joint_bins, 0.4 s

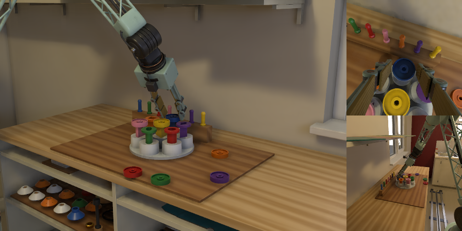R joints 57 29 111 55 40 -112, 596 -535 1012, 55 12 -82, 21 -98 0, 65. Torso joints 43. Base. Camera -573 -1493 1423, 75 61 -27, 63 -78 0

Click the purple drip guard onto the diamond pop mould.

128 126 127 126 130 131 94 128 128 128 128
